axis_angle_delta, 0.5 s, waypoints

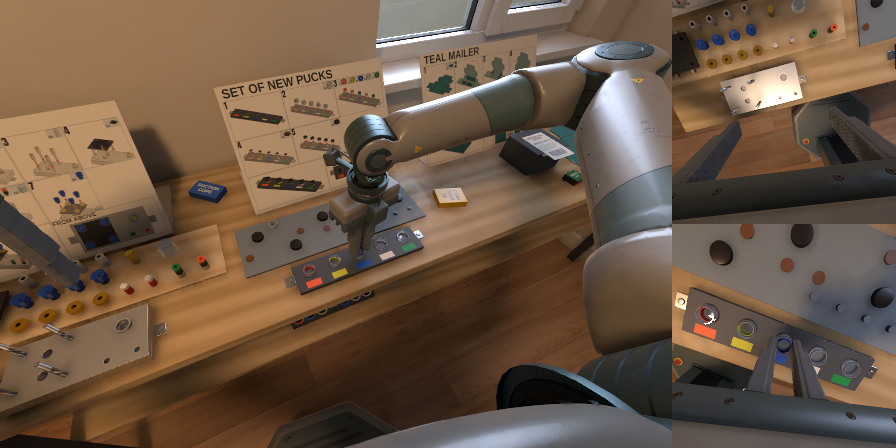R 465 -181 798, 0 0 -100, 33 -94 0, 20. L 388 296 1015, 0 0 -100, 0 -100 0, 128. Camera 129 -22 1307, 62 -19 -76, -29 -96 0

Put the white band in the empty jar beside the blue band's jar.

right position: 0.1 0.2 0.3; gripper: 3.5
left position: 0.0 0.0 0.0; rotation: 0.41 -0.91 0.01 0.1
